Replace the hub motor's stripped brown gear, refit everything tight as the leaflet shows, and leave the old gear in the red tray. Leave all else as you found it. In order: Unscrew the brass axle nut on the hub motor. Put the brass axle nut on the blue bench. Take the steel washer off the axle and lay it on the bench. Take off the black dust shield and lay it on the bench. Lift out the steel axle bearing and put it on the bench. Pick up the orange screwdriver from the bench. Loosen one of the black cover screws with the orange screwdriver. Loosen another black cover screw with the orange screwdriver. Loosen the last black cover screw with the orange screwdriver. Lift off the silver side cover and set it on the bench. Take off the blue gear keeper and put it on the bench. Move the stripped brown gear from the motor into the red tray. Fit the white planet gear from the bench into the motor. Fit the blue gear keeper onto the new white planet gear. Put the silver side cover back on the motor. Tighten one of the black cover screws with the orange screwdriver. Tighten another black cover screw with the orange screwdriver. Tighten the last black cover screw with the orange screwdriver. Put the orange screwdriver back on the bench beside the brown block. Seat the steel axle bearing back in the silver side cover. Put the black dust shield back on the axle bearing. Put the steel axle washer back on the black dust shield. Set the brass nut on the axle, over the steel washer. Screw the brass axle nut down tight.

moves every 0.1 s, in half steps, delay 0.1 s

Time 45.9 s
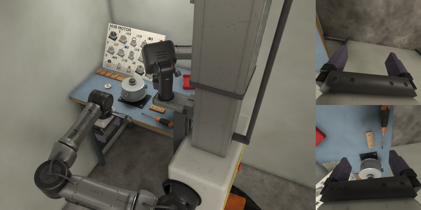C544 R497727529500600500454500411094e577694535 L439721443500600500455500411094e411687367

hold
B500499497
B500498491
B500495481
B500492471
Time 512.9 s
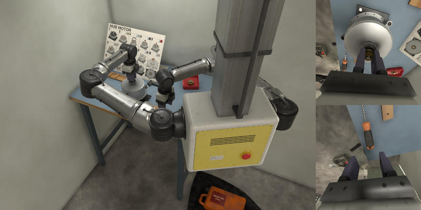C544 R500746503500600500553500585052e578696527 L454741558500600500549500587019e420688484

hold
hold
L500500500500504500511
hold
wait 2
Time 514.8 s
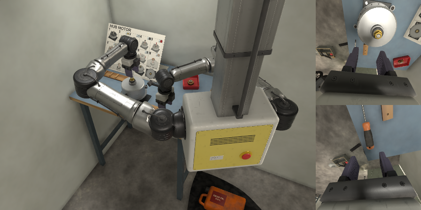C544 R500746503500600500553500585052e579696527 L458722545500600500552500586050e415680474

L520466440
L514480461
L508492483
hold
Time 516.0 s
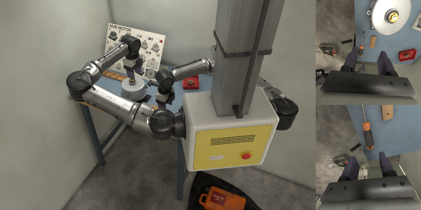C544 R500746503500600500553500585052e578695527 L462716535500600500552500586050e413679470

done
